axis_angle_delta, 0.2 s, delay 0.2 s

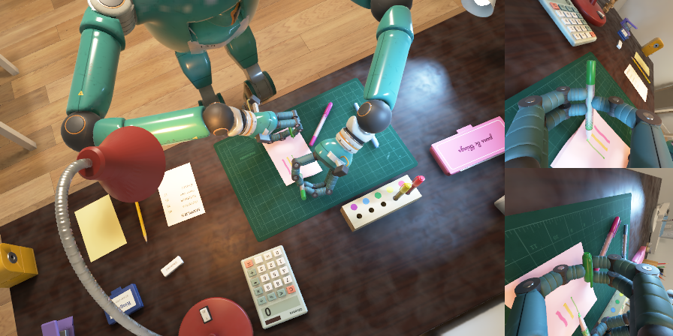R 512 55 777, 15 73 -67, 13 65 74, 5, tips 0 -13 128, 12 9 130, -12 10 130. L 666 -5 799, 16 -82 -55, -68 -49 54, 4, tips 0 12 129, 12 -9 130, -12 -9 130. Base. Camera 889 -132 1619, -37 5 -93, 41 90 -11

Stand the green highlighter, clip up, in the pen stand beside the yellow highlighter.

right position: 0.0 -0.2 2.3; rotation: 0.90 0.44 -0.01 0.8; gripper: 0.0; thumb: 0.0 1.5 -1.0; index: 0.0 -1.5 -0.9; middle: 0.0 -1.5 -0.9
left position: -1.9 1.0 0.6; rotation: 0.34 0.90 0.26 17.9; gripper: 0.0; thumb: 0.0 -1.6 -1.1; index: 0.0 1.4 -0.9; middle: 0.0 1.3 -0.8
base: 0.0 0.0 0.0
